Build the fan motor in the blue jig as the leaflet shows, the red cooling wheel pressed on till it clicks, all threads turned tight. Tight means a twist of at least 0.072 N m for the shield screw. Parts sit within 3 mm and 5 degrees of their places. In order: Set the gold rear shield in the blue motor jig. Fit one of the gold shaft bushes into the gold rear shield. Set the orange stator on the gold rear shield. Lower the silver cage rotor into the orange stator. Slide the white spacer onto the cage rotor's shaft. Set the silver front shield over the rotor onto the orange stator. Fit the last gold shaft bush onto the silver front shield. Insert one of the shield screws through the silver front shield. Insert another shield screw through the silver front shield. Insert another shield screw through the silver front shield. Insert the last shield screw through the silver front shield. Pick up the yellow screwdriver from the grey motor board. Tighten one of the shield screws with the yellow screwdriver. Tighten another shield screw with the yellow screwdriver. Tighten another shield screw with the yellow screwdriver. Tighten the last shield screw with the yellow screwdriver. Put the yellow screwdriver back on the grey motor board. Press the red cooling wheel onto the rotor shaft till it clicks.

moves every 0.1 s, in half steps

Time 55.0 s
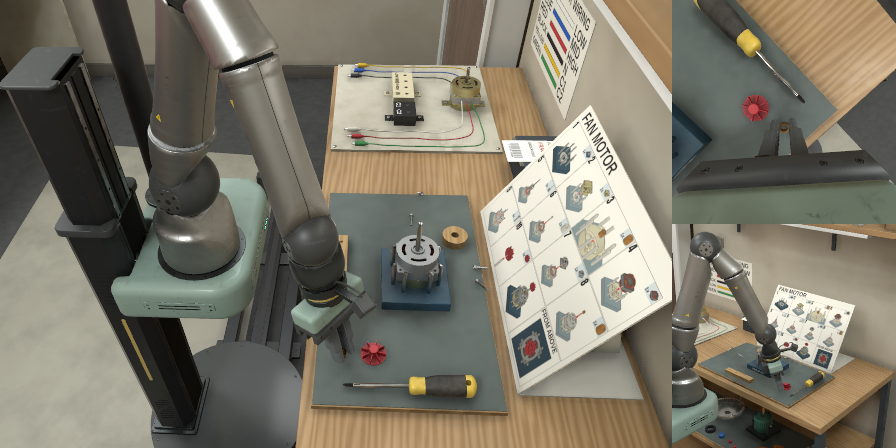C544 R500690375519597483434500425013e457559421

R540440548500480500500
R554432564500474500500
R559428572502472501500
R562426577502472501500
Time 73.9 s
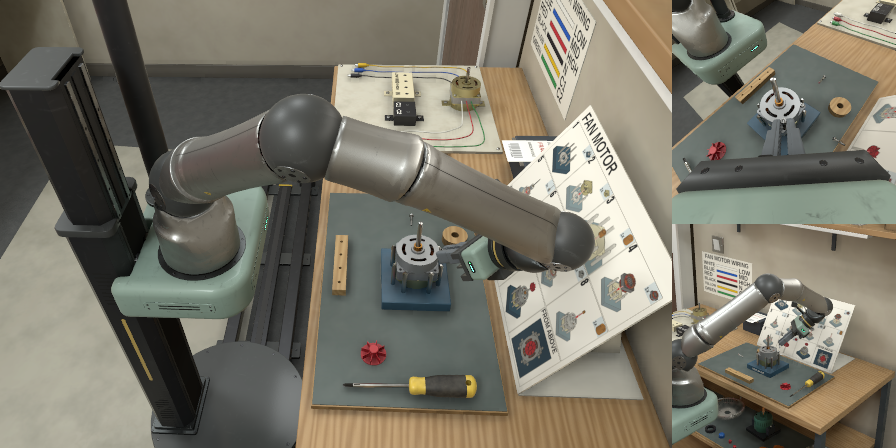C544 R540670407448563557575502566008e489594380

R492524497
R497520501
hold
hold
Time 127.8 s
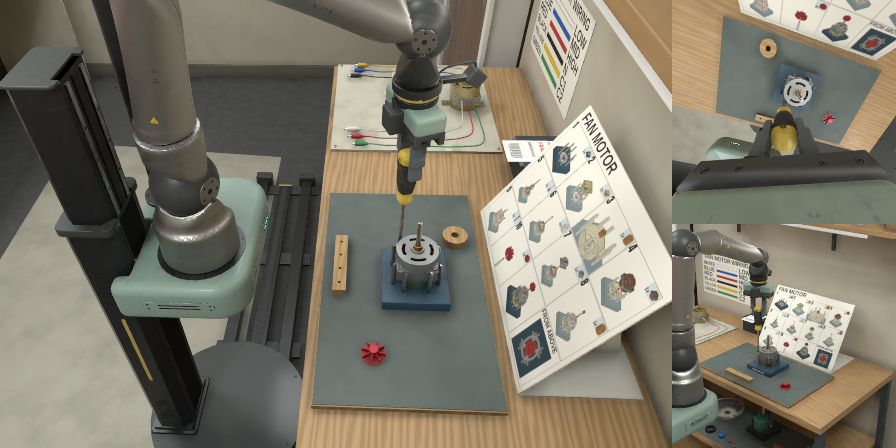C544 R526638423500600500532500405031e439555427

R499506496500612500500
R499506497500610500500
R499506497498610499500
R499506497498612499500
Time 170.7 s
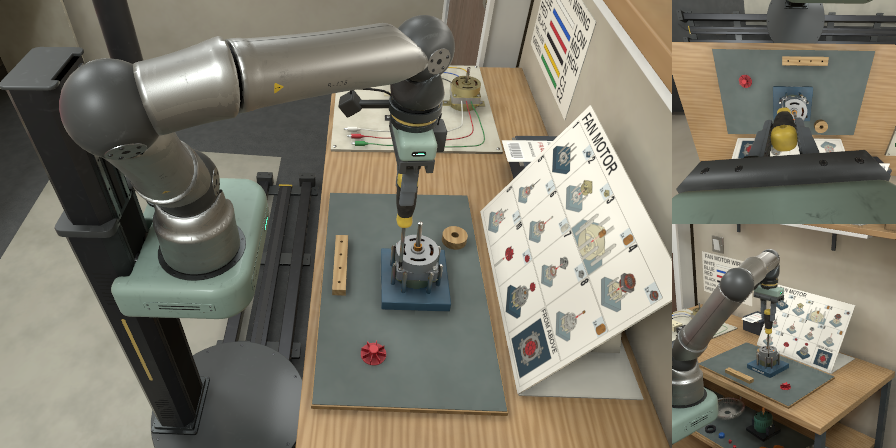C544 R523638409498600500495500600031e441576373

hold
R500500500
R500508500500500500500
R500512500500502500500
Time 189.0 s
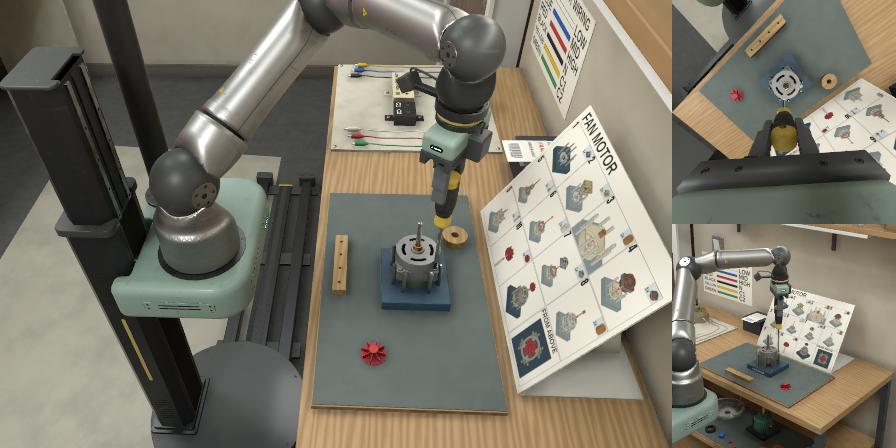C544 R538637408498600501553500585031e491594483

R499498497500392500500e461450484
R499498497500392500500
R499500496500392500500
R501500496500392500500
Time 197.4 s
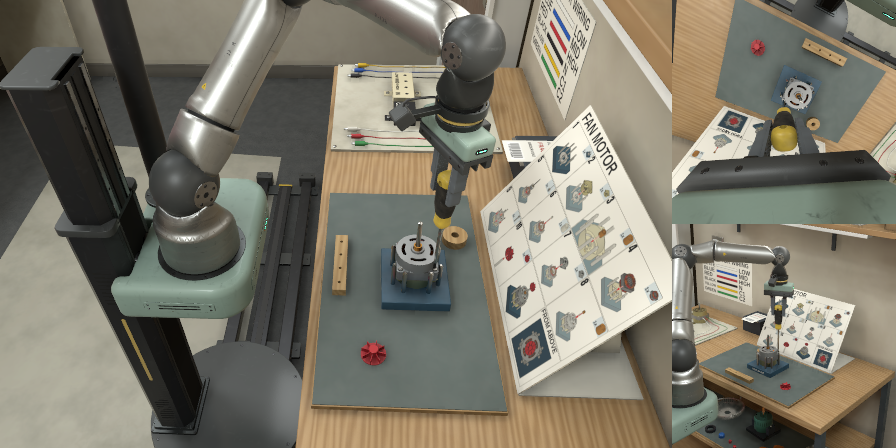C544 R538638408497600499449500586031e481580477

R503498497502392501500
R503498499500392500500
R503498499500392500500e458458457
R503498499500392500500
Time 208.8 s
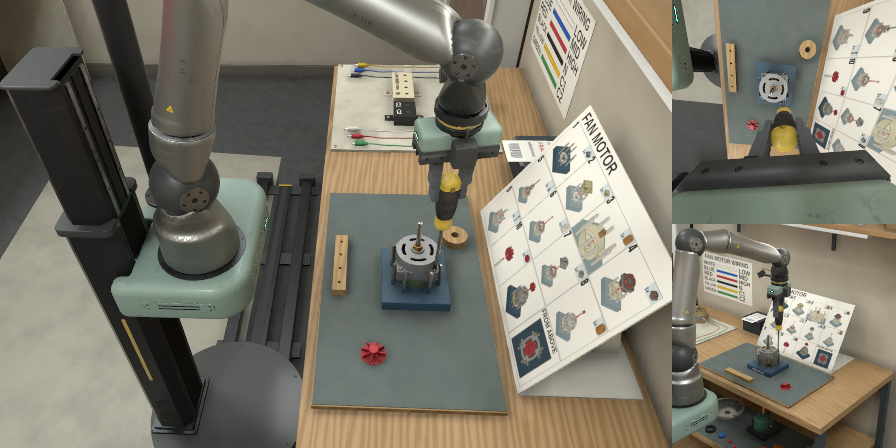C544 R539639409500600502600500503031e457558438

R504506499500612500500e505502517
R504506499500612500500
R504506499500612500500
R503506497501612498500e506504519
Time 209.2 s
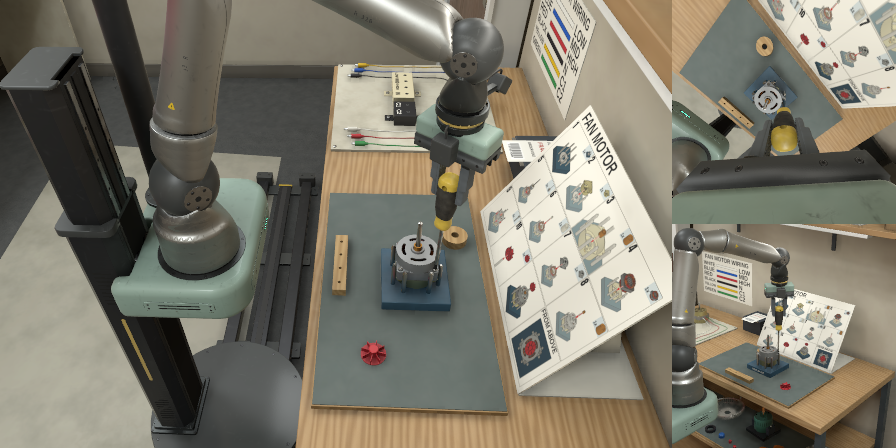C544 R540639408501600500569499427031e458558441

R503506497501614498500
R503506499499614497500
R501506498499612497500e509506529
R501506496501612498500
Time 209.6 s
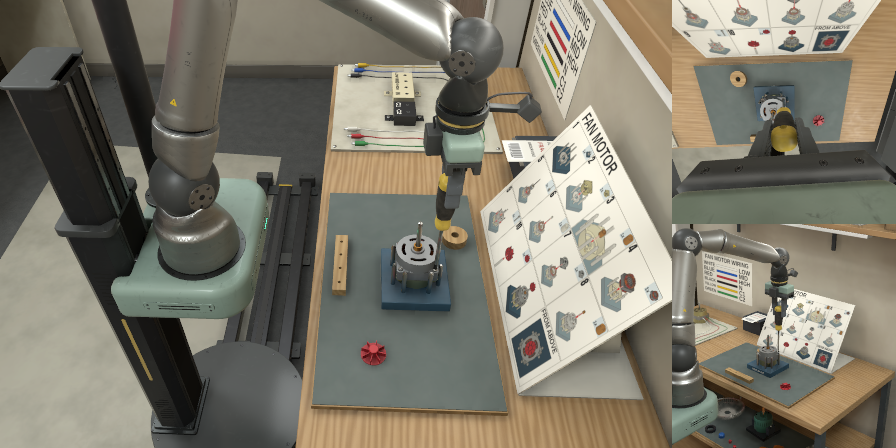C544 R540639408501600499490499401031e460560447

R501506496501612498500
R499506497499612497500e521518548
R499506497499612497500
R501506498498612499500
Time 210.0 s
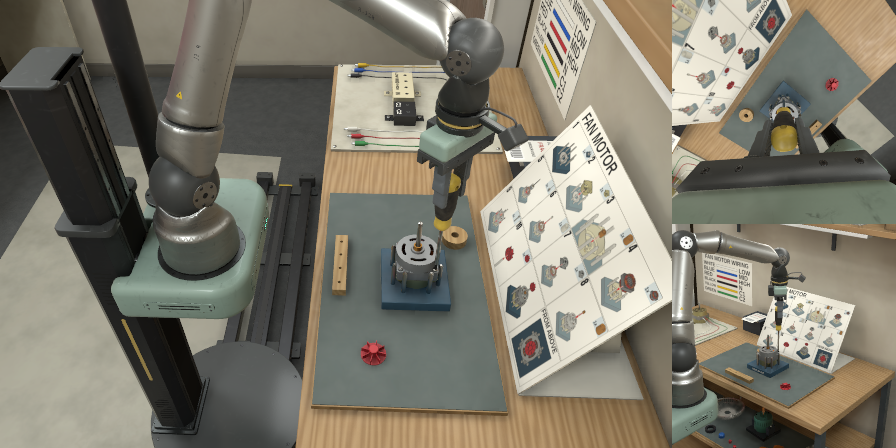C544 R539639407500600498419499442031e464563456

R499506497498612499500e538534560
R498506499498612499500
R497506501496612499500
R497506501498612499500
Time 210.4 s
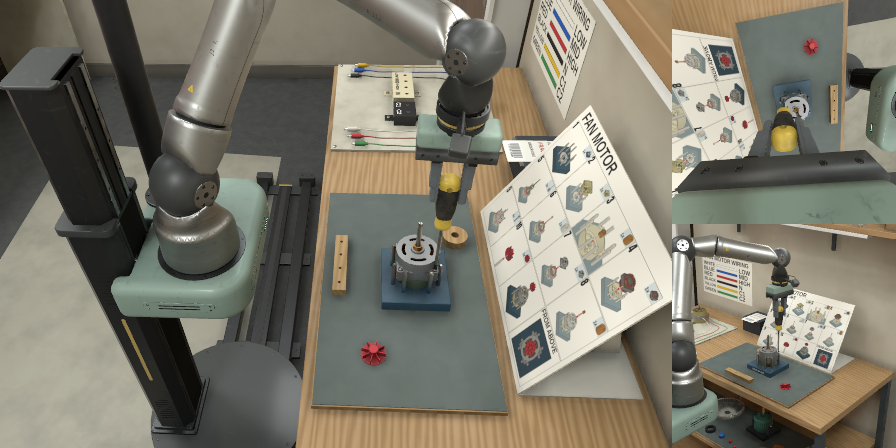C544 R539639407498600498403499522031e473571468

R497506501498612499500e547552553
R499506502497612501500
R499506502497612501500
R499506502497612501500
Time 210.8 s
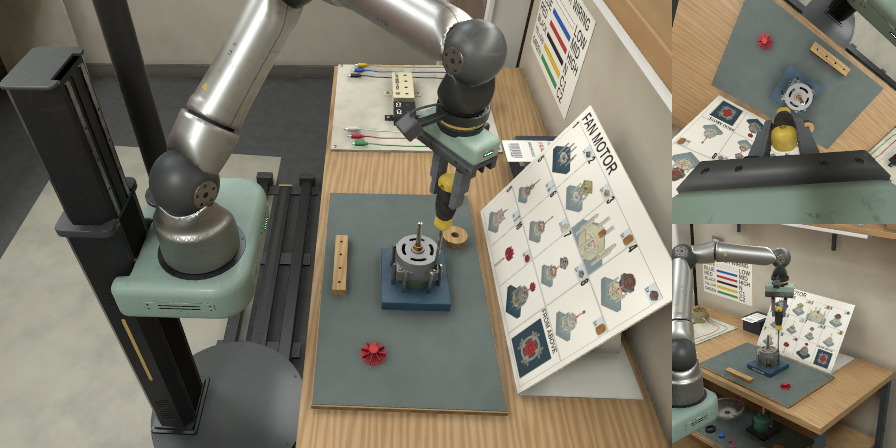C544 R538639407497600500444499583031e482582477

R499506502497612501500
R501506504497612501500e544562531
R501506504497612501500
R501506503499610502500
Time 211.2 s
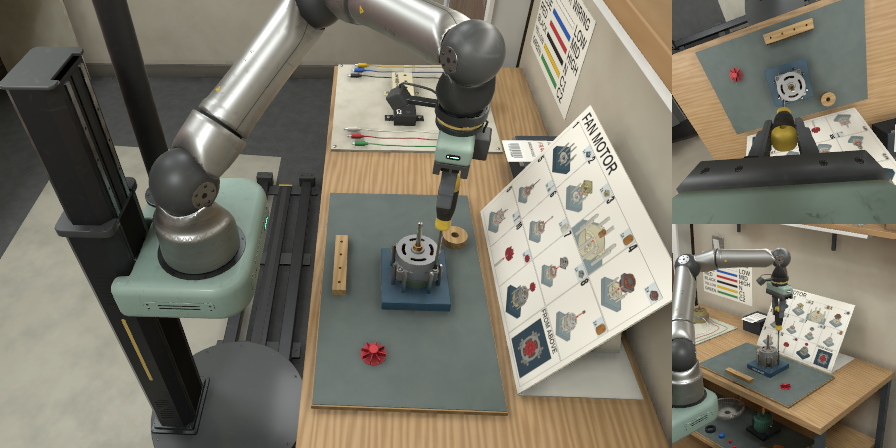C544 R538639408498600501535499594031e491593483

R501506503500596500500
R501506503500578500500e528546510
R501506503499544502500
R502506501499514502500
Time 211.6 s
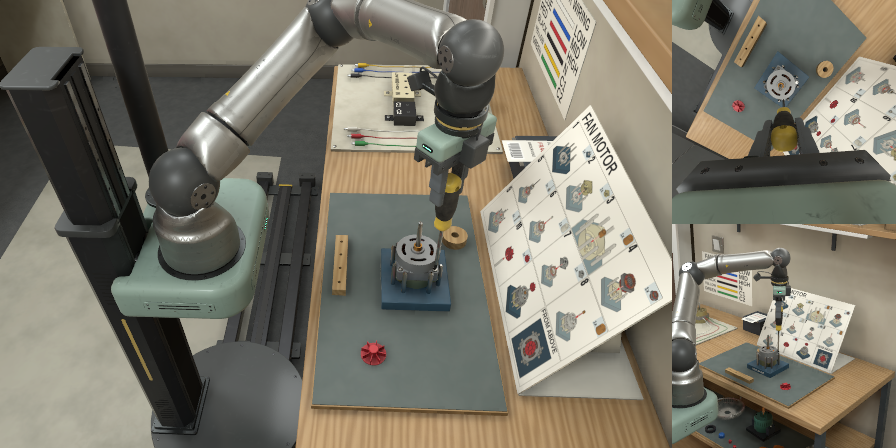C544 R539639409499600502579500561031e497602484

R500506500500504500500
hold
hold
R500500500500494500500
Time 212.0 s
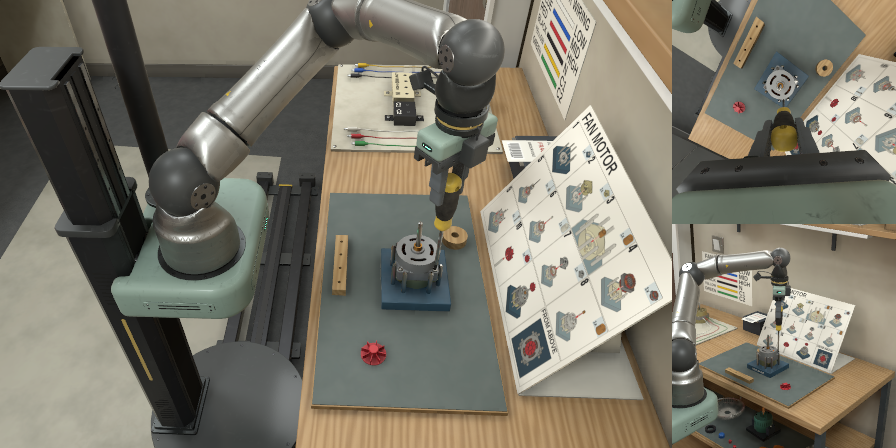C544 R539639409499600502580500560031e497602484

R500494500500486500500
R498492499500474500500
R498496499500456500500
R499500497500428500500
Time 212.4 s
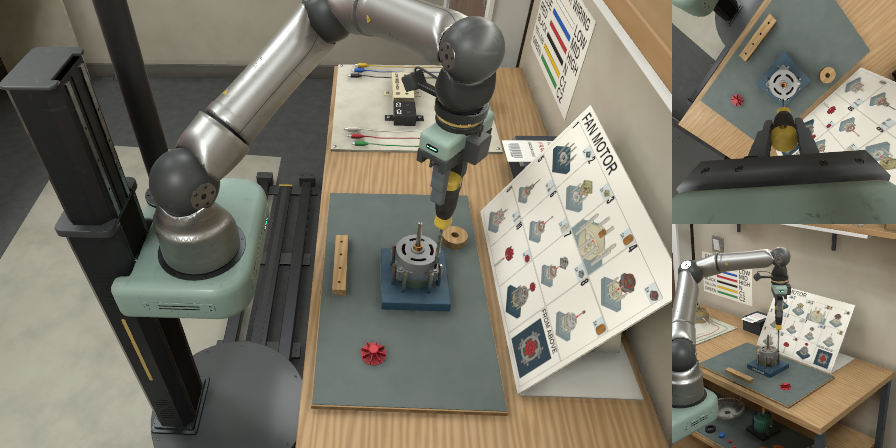C544 R538638408499600501566500576031e495598484

R499498497500404500500
R499498497500394500500
R499500497500394500500e464452483
R501500496500394500500
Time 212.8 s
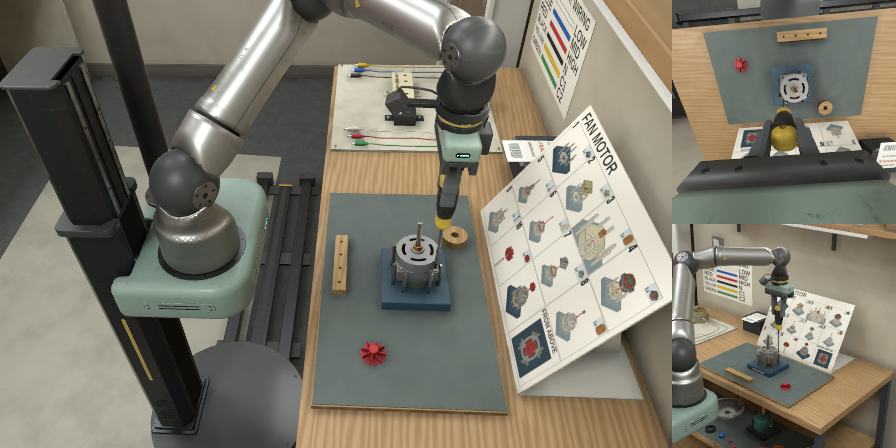C544 R538638408498600500504500600031e487587481

R501498496500392500500
R501498496500392500500
R501500498500392500500e460454464
R503500499500392500500
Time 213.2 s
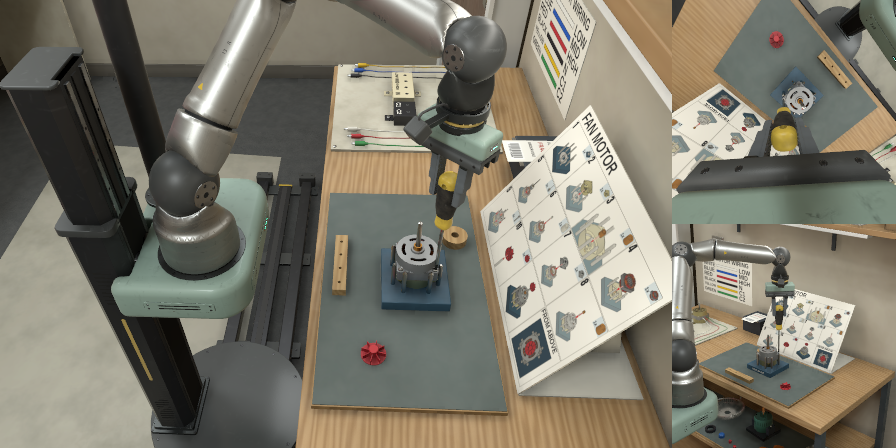C544 R539638407498600498422500563031e477576474

R503498499500392500500
R503500499500392500500
R504500499500392500500e464462451
R504498501500394500500
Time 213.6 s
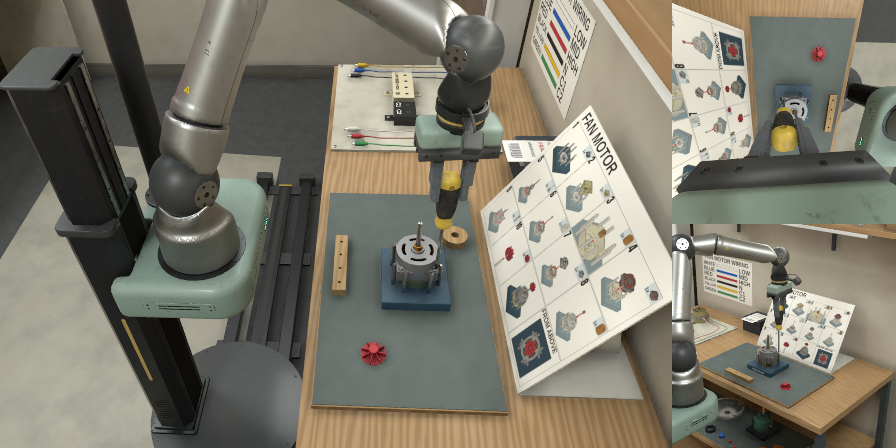C544 R539638407500600497401499484031e468567463

R504500501500394500500
R502500501500392500500
R501500503499392502500
R501500503499392502500e481488459
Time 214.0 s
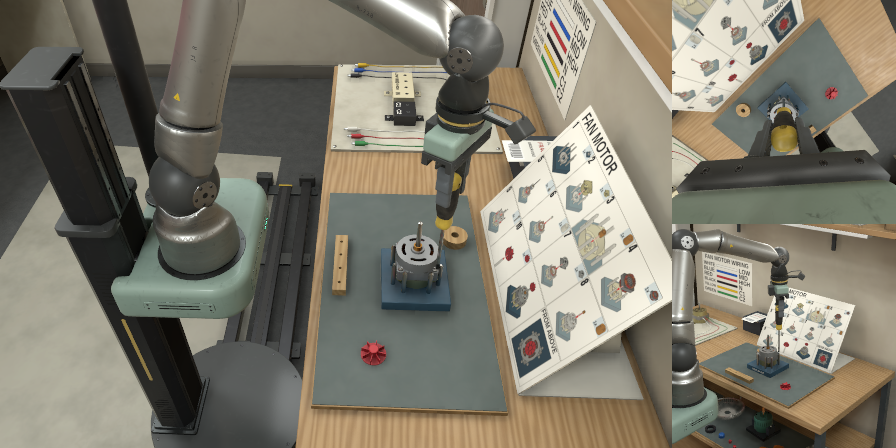C544 R540638407501600497445499416031e461561451

R501498503502392501500
R501498504502394501500
R501500504500394500500
R499500504500392500500e493494483
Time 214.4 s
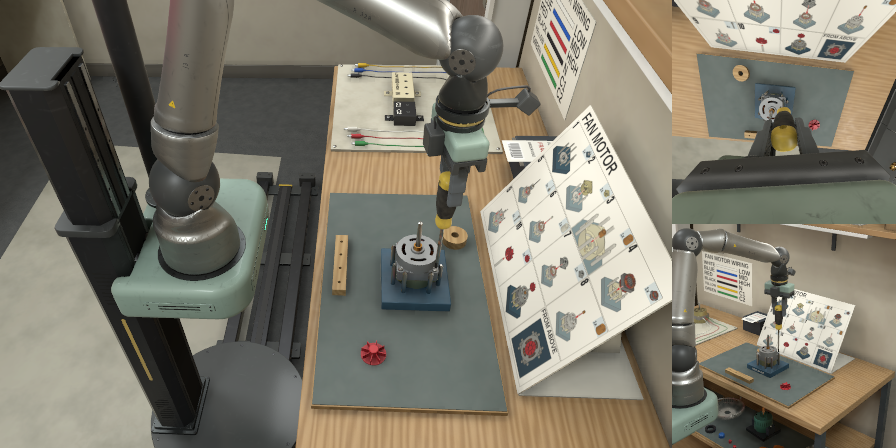C544 R540638408502600499524499403031e458559443

R499500504500392500500
R497500501500392500500
R497500501500392500500
R497498501500392500500
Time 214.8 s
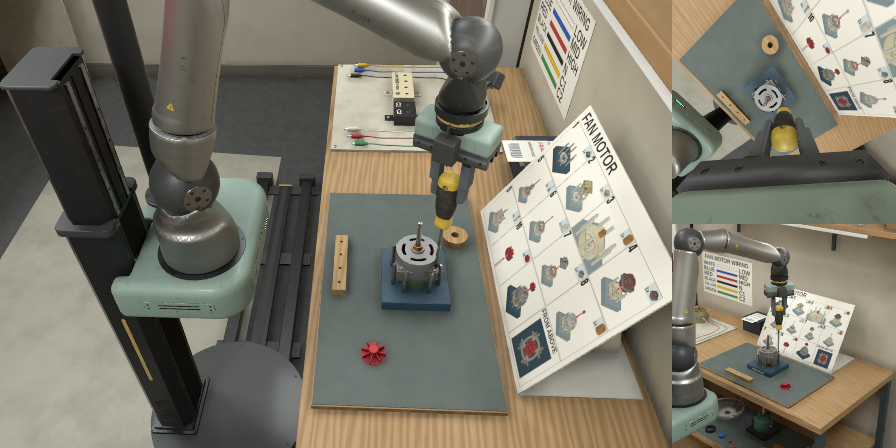C544 R540638409502600501588499453031e457558440

R497498501500392500500
R496500501500392500500
R496500499500394500500
R496500499500406500500e504502501
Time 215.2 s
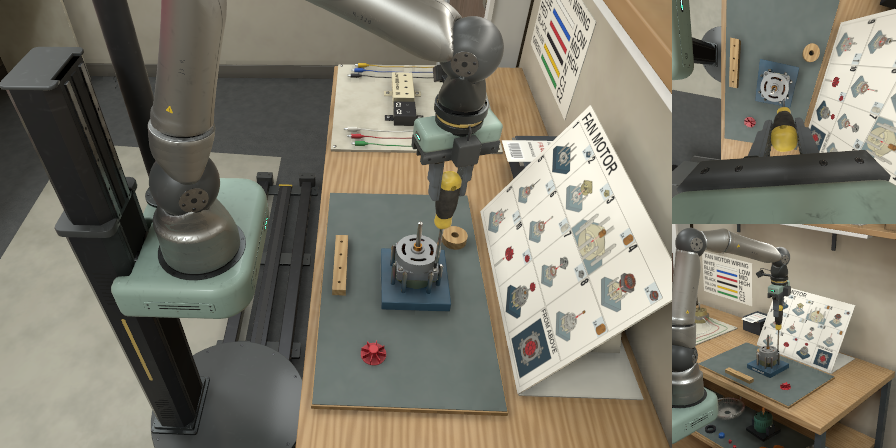C544 R539638409500600502594499533031e456558437

R498500499500426500500
R499500502500458500500
R501498498500486500500
hold
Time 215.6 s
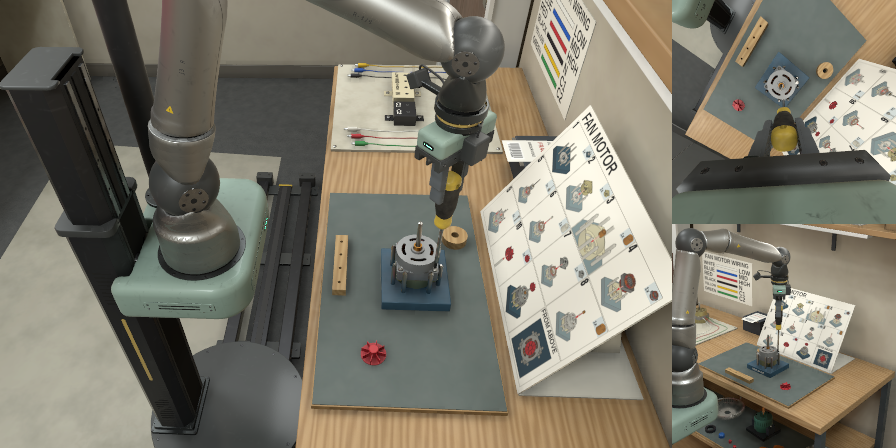C544 R539638409499600502577500564031e456558437

R500500500
R500502500
R500506500
R498510499500502500500
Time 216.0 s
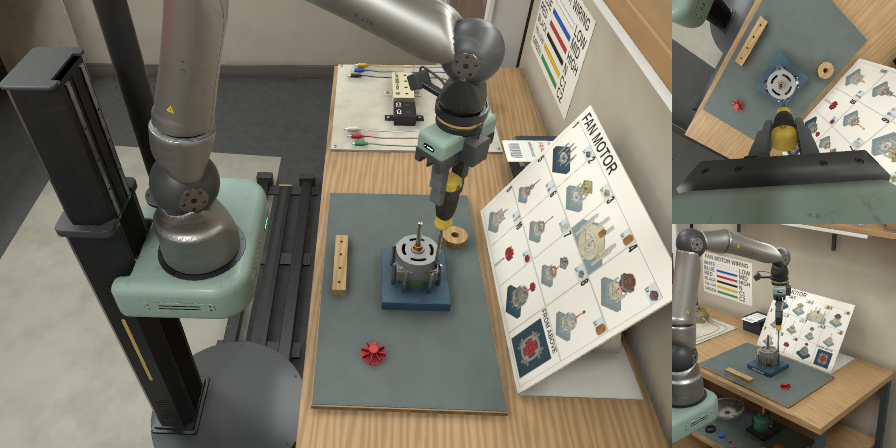C544 R539639409499600502577500564031e457558437

R500508500500518500500
R500508500500542500500
R501508503500574500500
R503508503500600500500
